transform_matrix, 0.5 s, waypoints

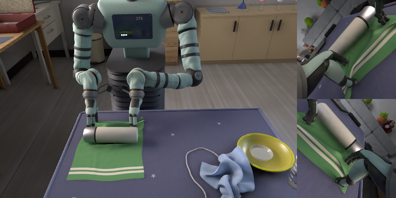R 461 -157 682, 2 1 -100, 100 0 2, 52, tips 13 8 104, 17 72 105, 3 72 105. L 459 17 682, 1 0 -100, -100 0 -1, 51, tips 12 -8 104, 18 -71 105, 4 -72 105. Base. Camera 1252 126 1317, -84 -5 -54, -4 100 -3
right matrix: -0.001 1.000 0.016 0.461 1.000 0.001 0.008 -0.157 0.008 0.016 -1.000 0.682; gripper: 0.052; thumb: 0.013 0.008 0.104; index: 0.017 0.072 0.105; middle: 0.003 0.072 0.105
left matrix: 0.002 -1.000 0.015 0.459 -1.000 -0.002 -0.002 0.017 0.002 -0.015 -1.000 0.682; gripper: 0.051; thumb: 0.012 -0.008 0.104; index: 0.018 -0.071 0.105; middle: 0.004 -0.072 0.105
base: 0.000 0.000 0.000

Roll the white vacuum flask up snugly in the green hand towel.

right matrix: -0.003 1.000 0.015 0.462 1.000 0.002 0.008 -0.158 0.008 0.015 -1.000 0.679; thumb: 0.013 0.007 0.104; index: 0.018 0.072 0.106; middle: 0.004 0.071 0.106
left matrix: 0.002 -1.000 0.016 0.460 -1.000 -0.002 -0.002 0.017 0.002 -0.016 -1.000 0.678; gripper: 0.052; thumb: 0.014 -0.007 0.104; index: 0.018 -0.072 0.105; middle: 0.003 -0.071 0.105
